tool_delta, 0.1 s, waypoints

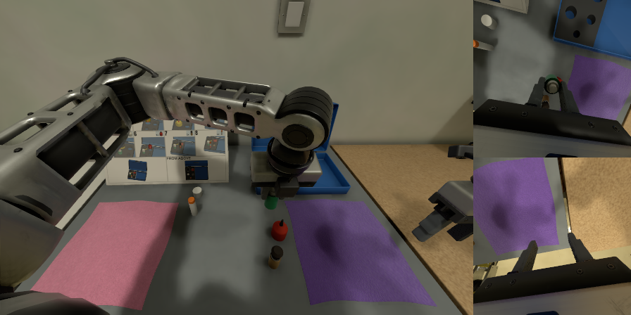R 386 310 162, 0 100 0, 100 0 1, 60. L 81 293 245, 0 97 25, 100 0 1, 28. Base. Head 20 38. Camera 1216, 0 62 79, 100 0 0

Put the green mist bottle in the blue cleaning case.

R500500500 L527504507500501499490 B500500500
